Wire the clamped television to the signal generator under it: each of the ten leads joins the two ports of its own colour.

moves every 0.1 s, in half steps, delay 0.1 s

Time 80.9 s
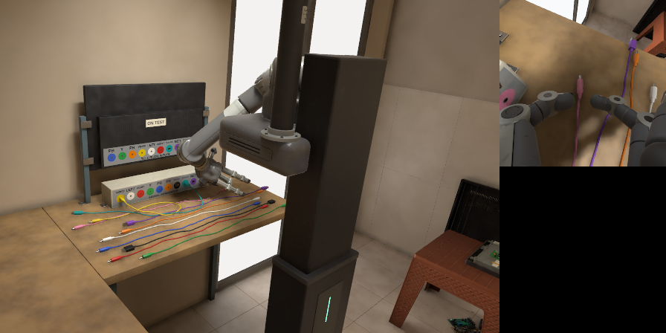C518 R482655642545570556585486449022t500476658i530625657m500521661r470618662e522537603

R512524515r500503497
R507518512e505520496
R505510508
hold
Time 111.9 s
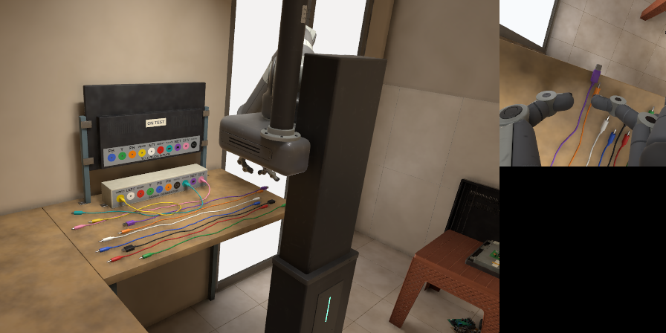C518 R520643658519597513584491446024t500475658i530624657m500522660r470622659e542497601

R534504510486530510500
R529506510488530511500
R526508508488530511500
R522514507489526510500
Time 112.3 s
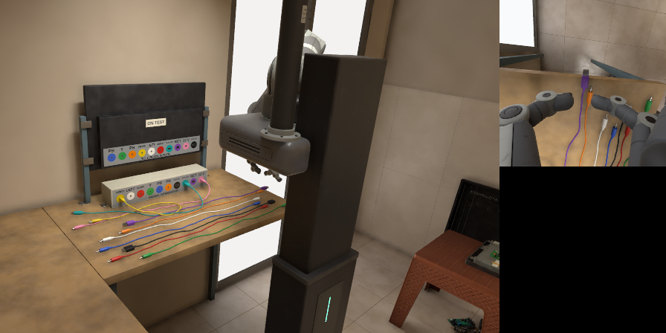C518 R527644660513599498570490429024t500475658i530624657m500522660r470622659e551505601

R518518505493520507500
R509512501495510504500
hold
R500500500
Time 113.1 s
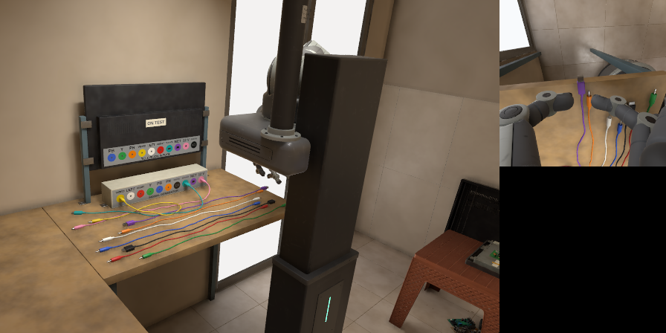C518 R531648661507599490559488420024t500475658i530624657m500522660r470622659e555512601

R494550487501482498500
R495542492500486500500
R497532493500492500500
R497524493
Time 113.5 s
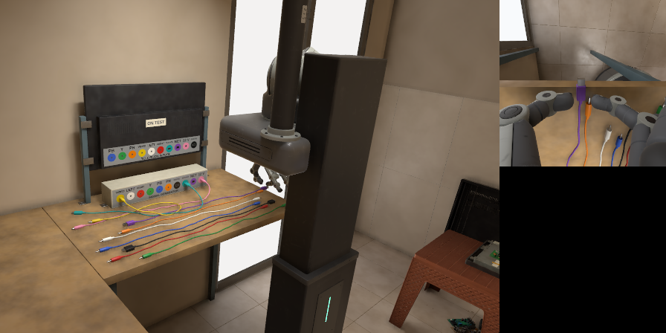C518 R530658658508599491568488427024t500475658i530624657m500522660r470622659e554519602

R498514496
hold
hold
hold
R503504499502502501500t500505500m500495500r500503497
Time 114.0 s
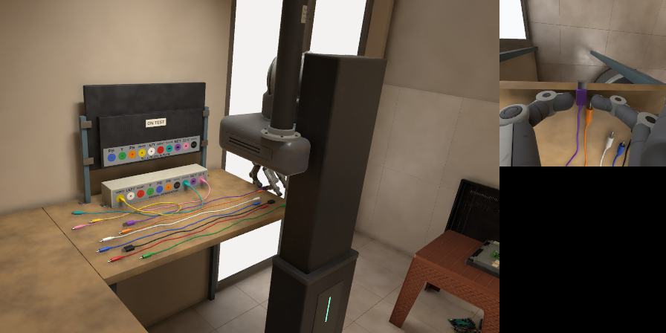C518 R529661658508599492569488428024t500475658i530624657m500522660r470622659e553521602

R503508499
R500506500500502500500m500495500
Rt500503500m500495500r500503497
Rt500503500m500495500
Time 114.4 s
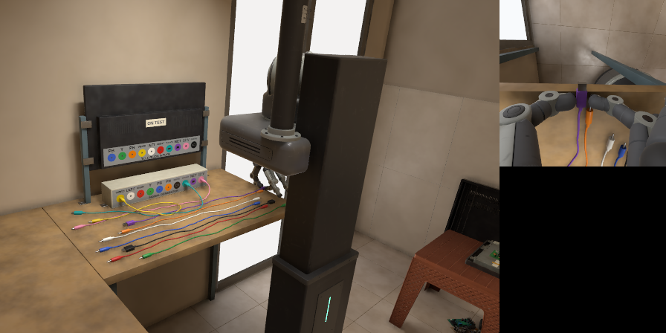C518 R530662658507599492568489427016t500479657i530624657m500518660r470622660e554522602

R501502498m500495500
Rt500499500m500499499
Rt500501499i500496503m500496497r500501499
Rt500502498i500493506m500494496r500497502
R498500499t500503498i500493506r500493505
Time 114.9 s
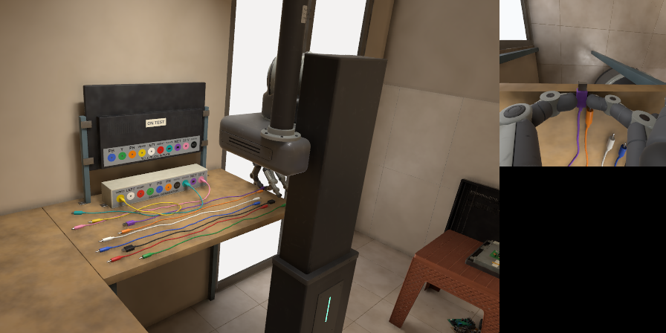C518 R530662658508599492568489427012t500480657i530624658m500515660r470621661e554522602

R489488502500496500500t500504499i500492506m500493497r500493506
R477476506500492500500i500492506r500496503
R457474515500488500500t500504499i500492506r500498501
R440482518500484500500i500492505m500493497r500498501
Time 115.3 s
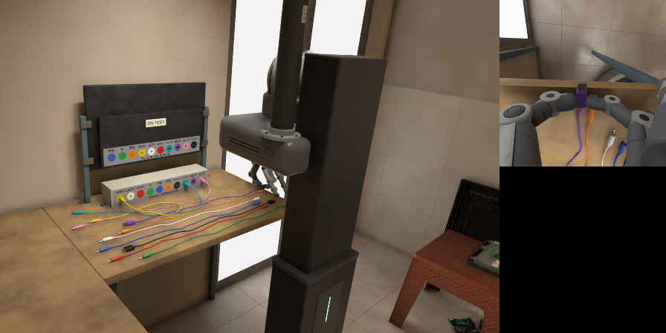C518 R527659658508599492570489429010t500480657i530614665m500514659r470611668e553520602

R433498518500482500500t500504498i500492505r500497502
R439512517500482500500i500492505r500495503
R455520514500488500500i500492505r500495503
R471524507500494500500i500492504
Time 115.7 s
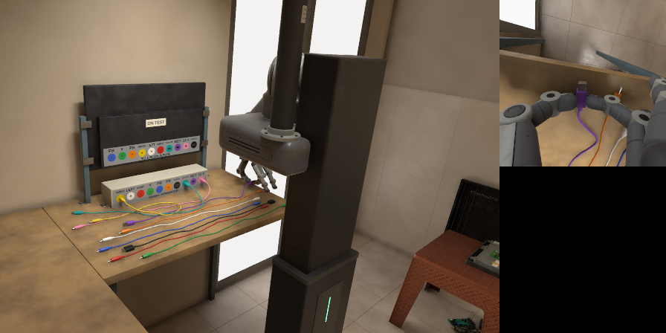C518 R514658662509599493579489439010t500481657i530605671m500514659r470607670e544523604

R486516503r500497502
R496504502503498499500
Ri500495502r500498501
hold
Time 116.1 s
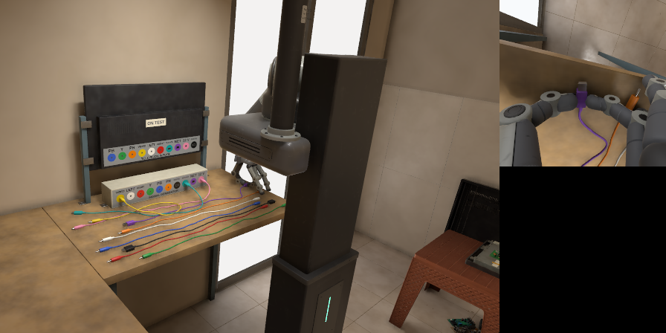C518 R510662664510599494581489442010t500481657i530599674m500514660r470603673e540527604

hold
hold
Rr500498501
Rt500503499i500498501m500495498
Rt500501499i500499500m500498499r500499500
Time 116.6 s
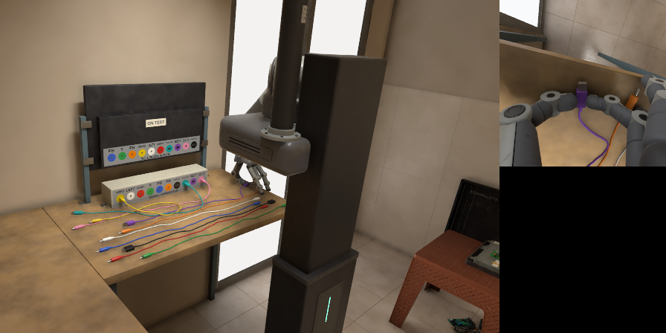C518 R510662664510599494581489442010t500481657i530597675m500514660r470601674e540527604

R500500500t500499500i500501500m500501500r500501500
Rt500498500i500500501m500502500
Rt500496500i500499500m500503500
Rt500495500i500499500m500504500
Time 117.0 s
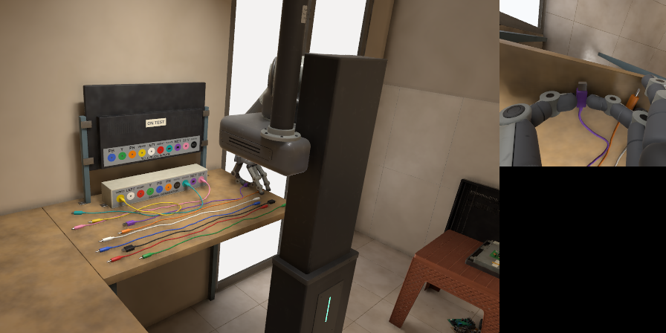C518 R510662664510599494581489442013t500479657i530598675m500516660r470602674e540527604

Rt500495500i500511493m500506500r500508495
Rt500498500i500516491r500514491
Ri500523485
Rt500500501i500517488
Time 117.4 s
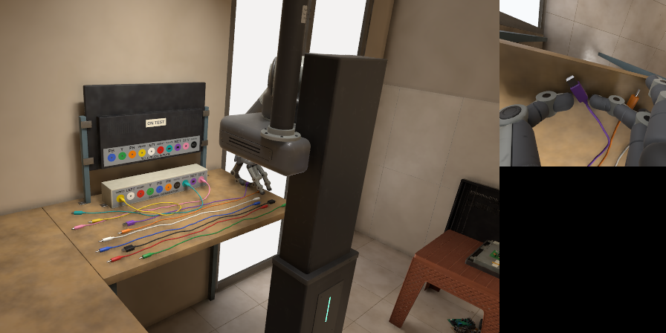C518 R510662664509599494581489442023t500475657i530606670m500521660r470609670e540527604

R500500500501500498500r500511490
R499496497511498490500i500505496
R498494496521496483500r500510491
R494496494525496480500r500507494
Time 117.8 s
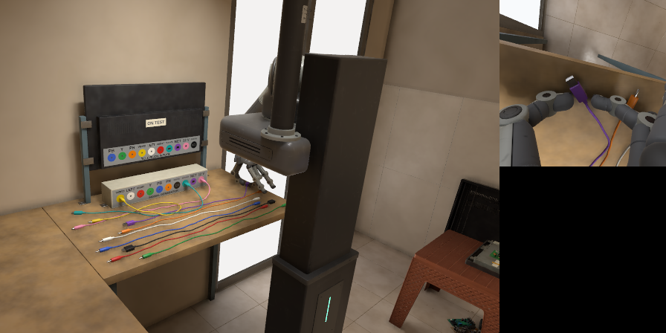C518 R510661664512599498581489442024t500475658i530623658m500522660r470617664e539524604

R494496494526496479500r500507494
R496496495526496479500r500503497
R496496495528496480500r500505496e415476495
R497498493529496478500
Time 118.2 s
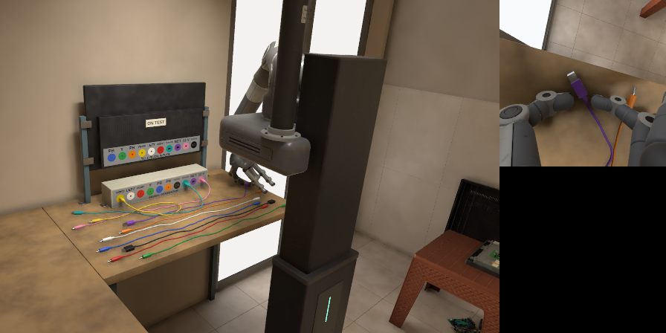C518 R509661663527595517581488442024t500475658i530624657m500522660r470622660e524514605

R497500493527496477500
R495498497526496479500
R496500495526496479500
R496500495527496477500
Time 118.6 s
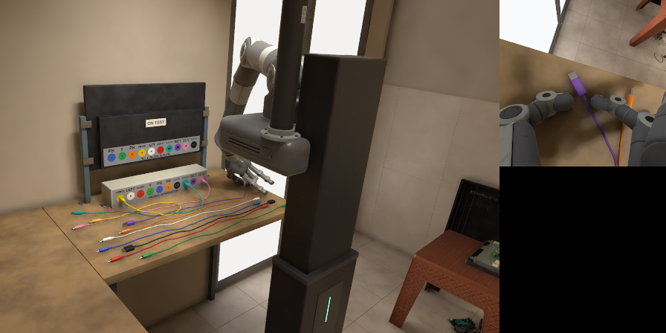C518 R509660662540584537581487442024t500475658i530624657m500522660r470623659e504512601

R496500495526496479500
R497500498516498487500
hold
R503502499
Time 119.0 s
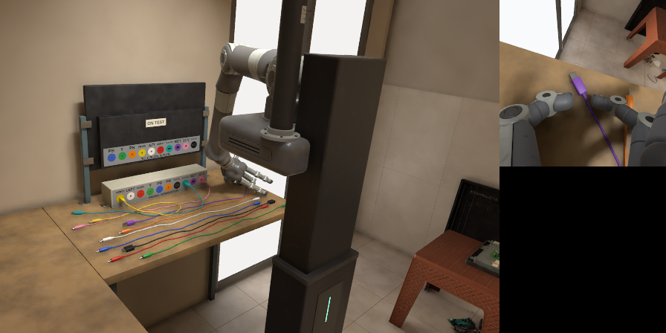C518 R508659662549570551580486442024t500475658i530624657m500522660r470623659e489518596

hold
hold
hold
R503500502500484500500
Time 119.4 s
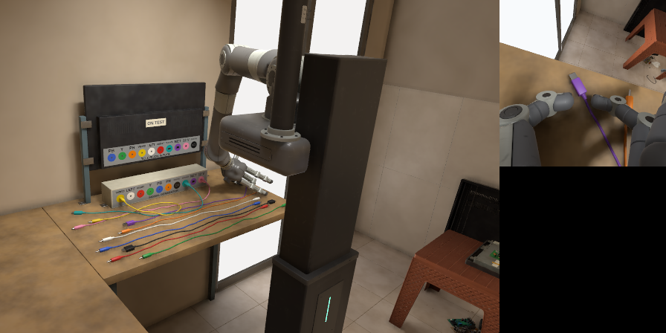C518 R509660662550570551580485442024t500475658i530624657m500522660r470623659e489518596

R507500504500470500500
R508498505500464500500
R508500505500464500500i500500499
R508500505500466500500
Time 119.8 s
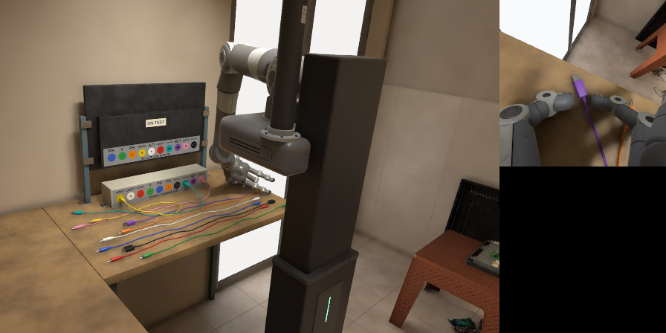C518 R509660663540570560590485458024t500475658i530624657m500522660r470623658e489516596

R508500505500464500500i500501499
R510500507500464500500
R508500505501468503500
R503500502501480503500
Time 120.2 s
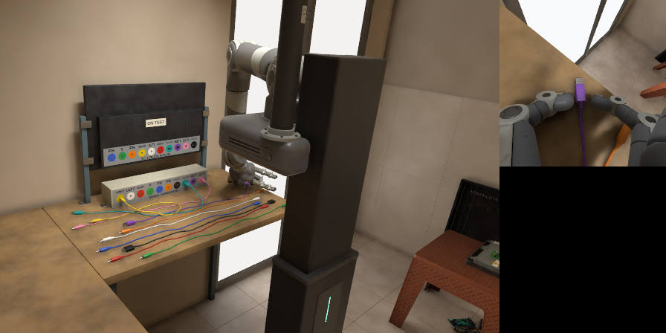C518 R511660665523570568597484484024t500475658i530625656m500522660r470623658e496514599

hold
hold
hold
R499506502500498500500t500505500m500496500
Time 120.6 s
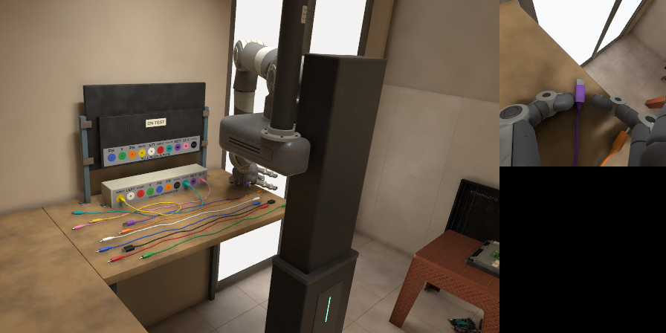C518 R511660665516570570599486492024t500475658i530625657m500522660r470623658e500514600

R497514501m500495500
Rt500505500m500495500
R501508498m500495500
Rt500503501m500495500
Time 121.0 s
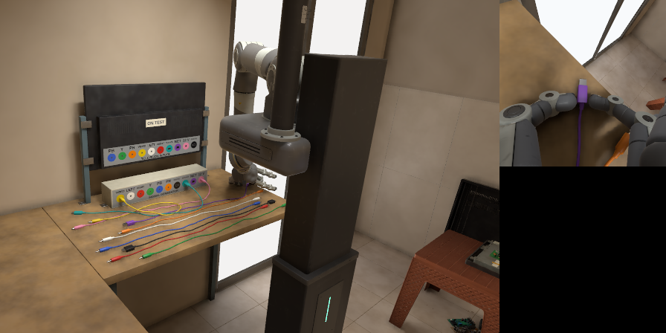C518 R510661665515570570599486493016t500479657i530625657m500518660r470623658e500515600

R504506498499500497500m500495500
Rt500498500m500499499
Rt500506496i500496503m500487492r500499500
Rt500514491i500493506m500476483r500496503
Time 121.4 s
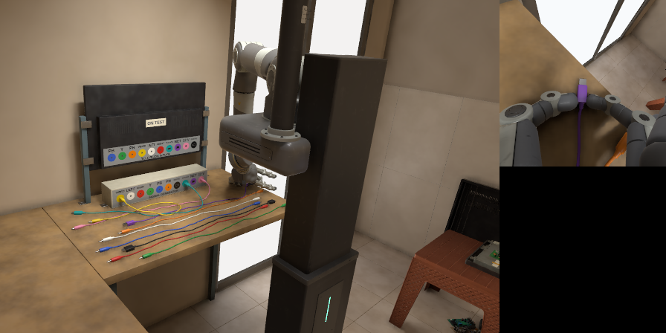C518 R510661665515569570599485494012t500480658i530625657m500515661r470623658e500515600

R504506498t500520488i500493506m500469477r500493506
Ri500492506r500493505
Rt500521488i500492506m500469479r500495504
Ri500492506r500495503
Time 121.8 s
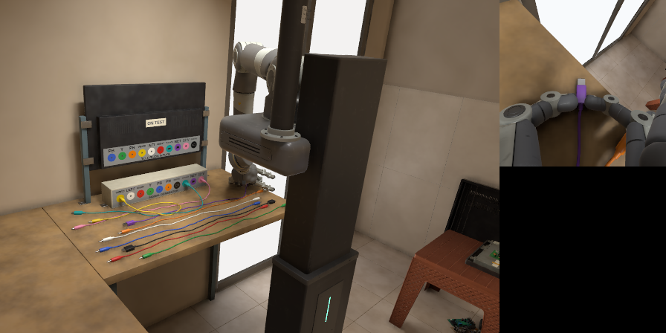C518 R510661665515569570599485493008t500481656i530617663m500513658r470614666e500515600

Ri500492505r500494504
Ri500492505m500469477
Ri500508494r500508494
Ri500517487r500515488
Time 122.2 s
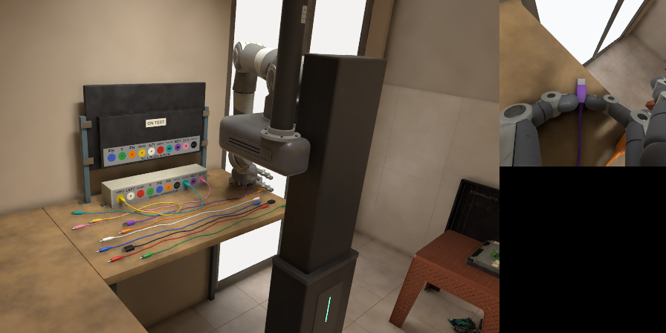C518 R510661665515569570599485494008t500481657i530607670m500513659r470608670e500515600

Ri500517487r500515488
Ri500511491r500512490
hold
hold
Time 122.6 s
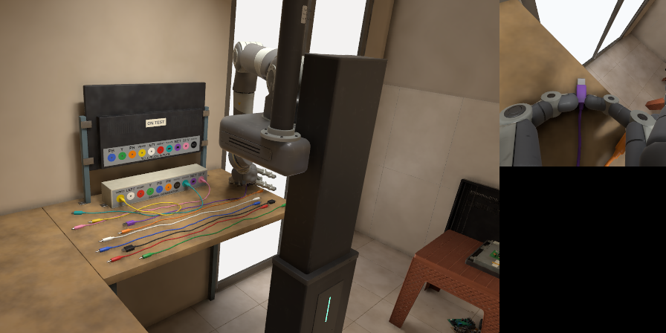C518 R510661665515569570599485494008t500481657i530624657m500513659r470623658e500515600

hold
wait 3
R497490493500498500500
R489474488499496502500
R474464481501486503500
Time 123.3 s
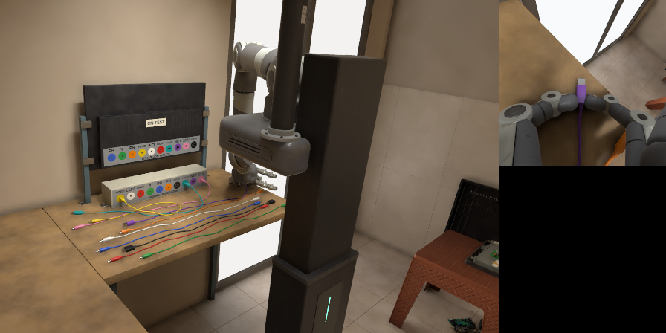C518 R510660664515570570599485494008t500482657i530626655m500513659r470626655e500514600

R459464471501476503500
R446466462501470503500
R436468456499468504500
R432470451499468504500
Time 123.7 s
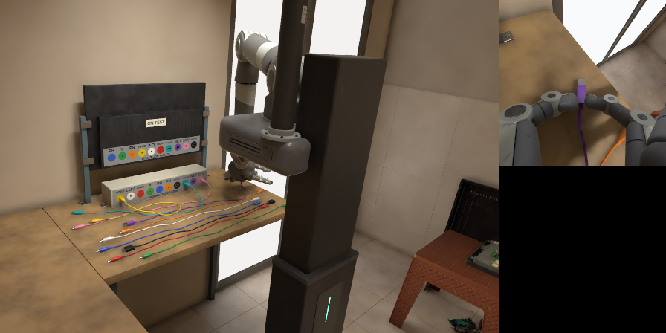C518 R499651657499570572598488513008t500482657i530626655m500513659r470626655e502503599

R430472450499468504500
R427480447497468505500
R428486449497468505500
R428498446498466506500e492498497
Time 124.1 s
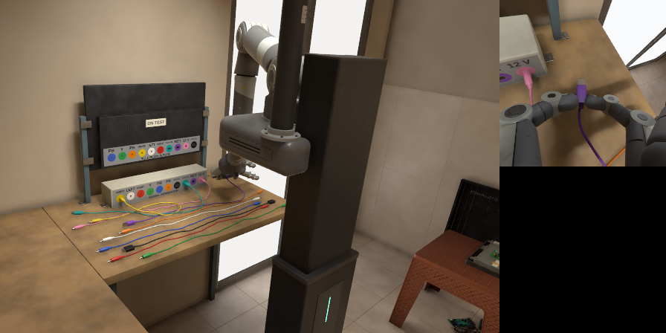C518 R485646647482570569594490534008t500482657i530626655m500513659r470626655e501499598

R427508450499466504500
R433520461498470503500
R438528474497474505500
R452532490498480503500
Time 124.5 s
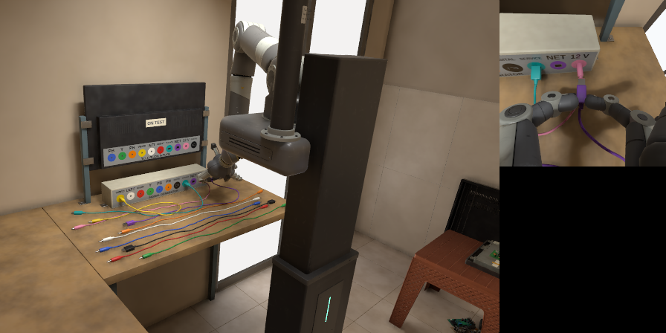C518 R468648636464570561583493556008t500482657i530626655m500513659r470626655e498500598

R465530506499488502500
R481518507
hold
hold
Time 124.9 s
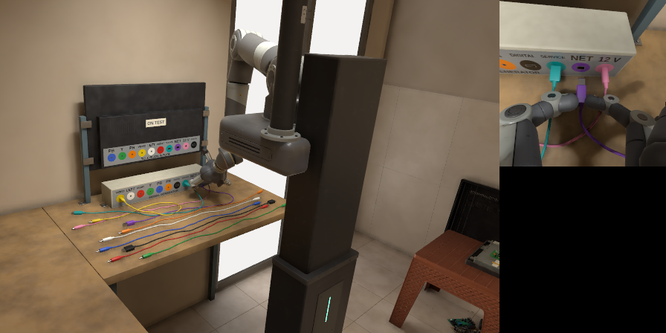C518 R460654635457570556576495564008t500482657i530626655m500513659r470626655e497506598

hold
R499500502
hold
hold
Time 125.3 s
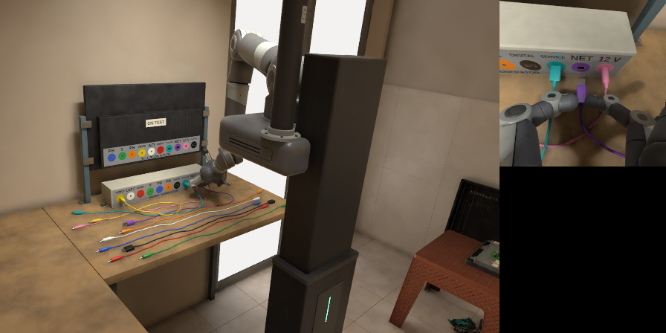C518 R460653636457570556577495564008t500482657i530626655m500513659r470626655e497506598

hold
hold
R493500507
R486498515497498501500
R485498516
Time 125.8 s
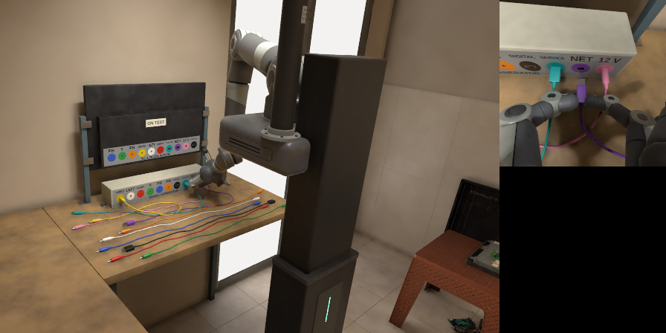C518 R459653636457570556577495564008t500482657i530626655m500513659r470626655e497506598

R488500514
R492500509
R492500509
R492500509
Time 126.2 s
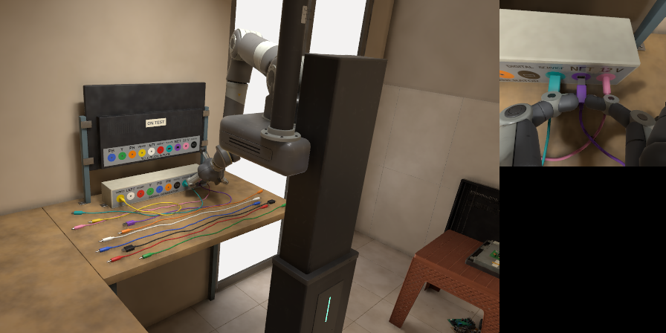C518 R457653639456571555576496565008t500482657i530626655m500513659r470626655e497506598

R493500507
R494500506
hold
hold
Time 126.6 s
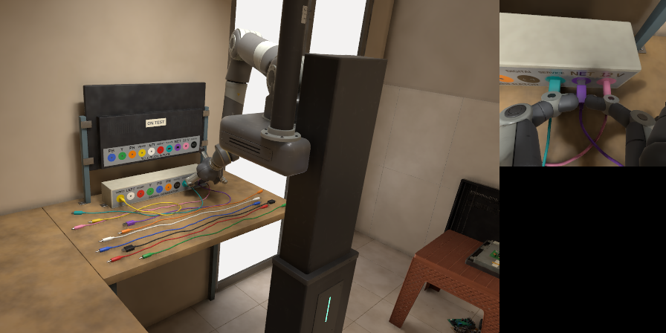C518 R456653640456571555576497565008t500482657i530626655m500513659r470626655e496506598

R494500506
R491500511
R490500512e486504496
R488500514
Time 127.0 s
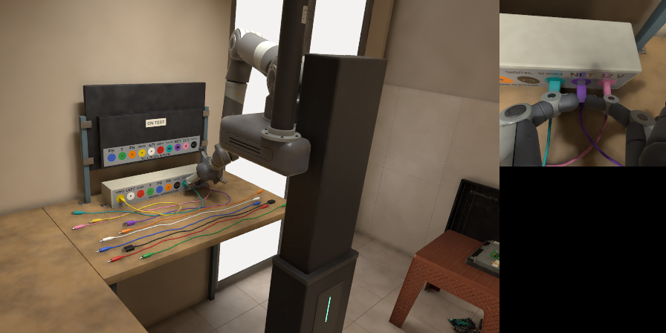C518 R455653640456571555576497565008t500482657i530626655m500513659r470626655e496506598

hold
hold
hold
R494502506t500499501i500498501m500505501r500498502
R499502502m500506501
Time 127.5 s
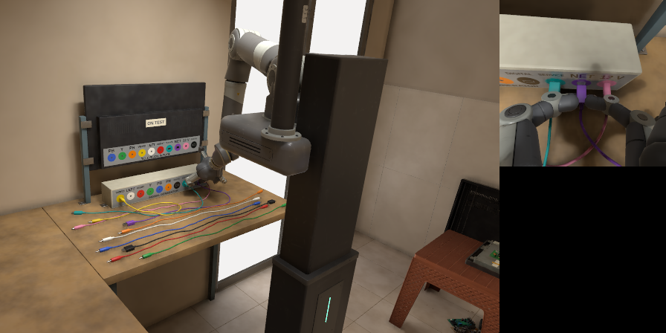C518 R455653641456572554575497566008t500482657i530626655m500513659r470626655e495506598

R500502500t500498502i500499501m500507501
R501502498502502501500
R506504494507502504500m500501500
R512506486511500509500m500498500
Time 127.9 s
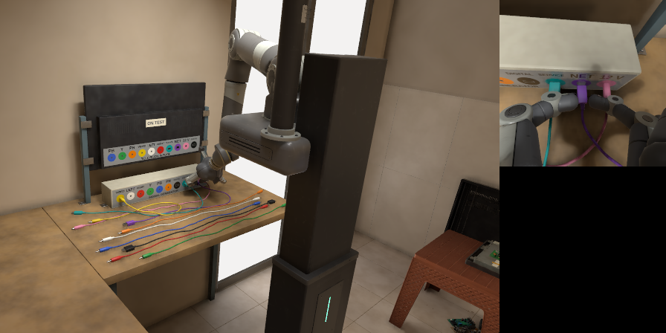C518 R455653641455570556576497565015t500481658i530625656m500520661r470625657e496507598

R513510484512500510500
R513510487511500509500
R509508489
R505506492503500502500m500499500
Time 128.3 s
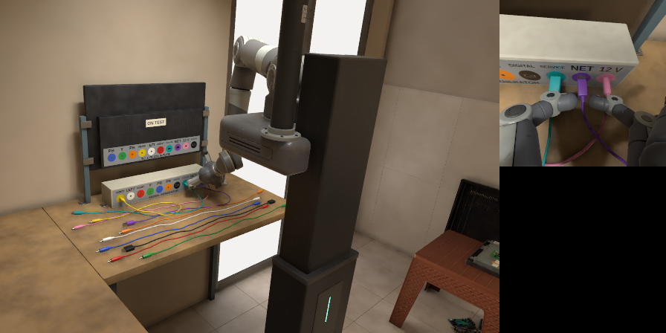C518 R457654639451563560576497565014t500480659i530625657m500518660r470625657e500512600

hold
hold
Rt500505499m500495499
hold
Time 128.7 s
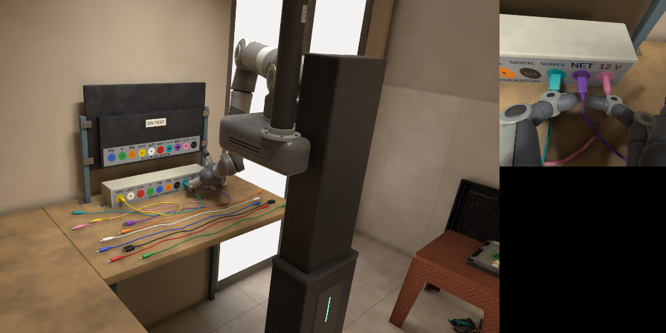C518 R458654638450561562576497565014t500480659i530625657m500517660r470625657e501514601

Rt500505499m500495500
Rt500505499m500495500
Rt500504500m500495500
Rt500504500m500495500
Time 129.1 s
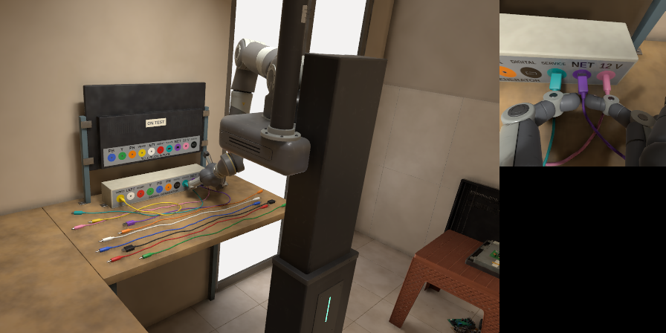C518 R458654638450561561576497565005t500484658i530625657m500513660r470625657e501514601

R500502500t500504500m500494500
R494502506t500505499m500494499
R488502511t500505499m500497499
R485500516t500500499
